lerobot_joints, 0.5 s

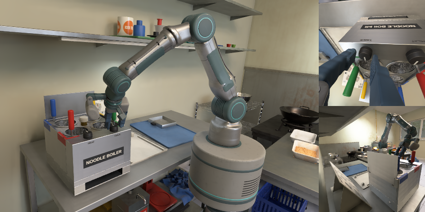R joints -85 28 100 -37 58 113, 203 534 264, 51 -5 -86, 10 100 0, 42. Torso joints 197. Base. Camera -630 805 602, 82 -51 -27, -51 -86 6
{"j1.pos": -85.1, "j2.pos": 28.3, "j3.pos": 100.2, "j4.pos": -37.1, "j5.pos": 57.9, "j6.pos": 112.7, "grip.pos": 46, "t1.pos": 196.5, "forward.pos": 0.0, "left.pos": 0.0, "turn_left.pos": 0.0}

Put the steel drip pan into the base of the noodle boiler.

{"j1.pos": -84.9, "j2.pos": 21.6, "j3.pos": 102.6, "j4.pos": -34.7, "j5.pos": 60.6, "j6.pos": 108.1, "grip.pos": 56, "t1.pos": 196.5, "forward.pos": 0.0, "left.pos": -0.2, "turn_left.pos": 0.0}
